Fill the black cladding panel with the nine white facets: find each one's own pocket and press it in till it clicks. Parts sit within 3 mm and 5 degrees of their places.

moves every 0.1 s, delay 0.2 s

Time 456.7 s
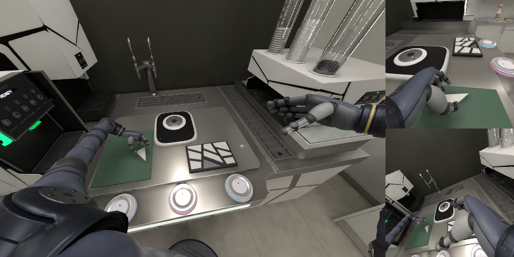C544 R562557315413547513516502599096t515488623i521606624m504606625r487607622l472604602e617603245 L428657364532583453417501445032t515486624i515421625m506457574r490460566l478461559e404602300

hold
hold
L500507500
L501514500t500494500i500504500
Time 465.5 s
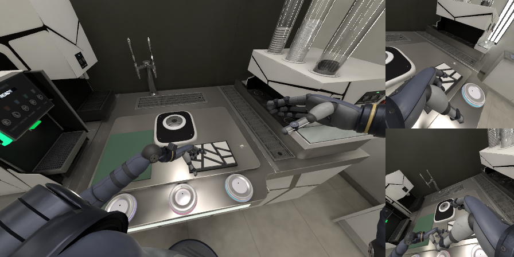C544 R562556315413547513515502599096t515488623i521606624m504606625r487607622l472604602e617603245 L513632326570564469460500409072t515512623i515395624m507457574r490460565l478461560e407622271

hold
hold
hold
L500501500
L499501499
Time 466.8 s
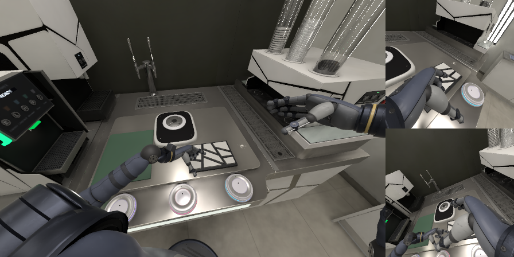C544 R562556315413547513515502599096t515488623i521606624m504606625r487607622l472604602e616603245 L512632326570564469459500409072t515512623i515395624m507457574r490460565l478461560e406622271

hold
hold
hold
hold
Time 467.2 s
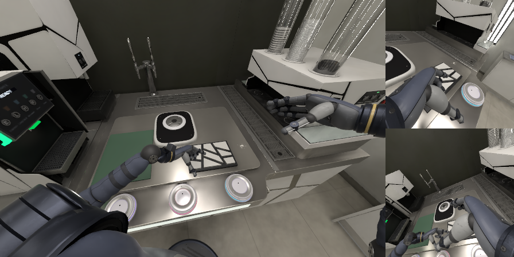C544 R562556315413547513515502599096t515488623i521606624m504606625r487607622l472604602e616603245 L512632326570564469459500409072t515512623i515395624m507457574r490460565l478461560e406622271

done
